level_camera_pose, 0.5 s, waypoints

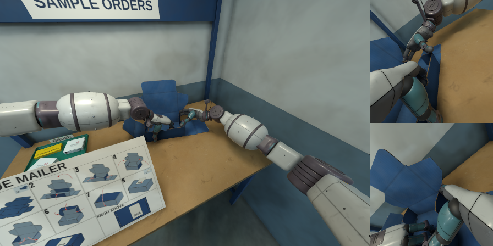R -45 487 615, -91 29 -28, -20 28 94, 119, tips 21 -37 137, 30 159 131, 6 155 137. L -129 541 530, -6 100 -3, -74 -6 -67, 97, tips 22 1 154, 30 -117 155, 6 -116 154. Base. Head 3 40. Camera 567, 0 64 77, 100 0 0
R489622404409529472480528594119t500500500i500500500m500500500 L468635382494600497426494433097t500500500i500500500m500500500 B500500500 E500500

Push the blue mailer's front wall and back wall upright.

R488622403409530472479526594119t500504504i500496503m500498501 L467637382493600495426491433097m500499500
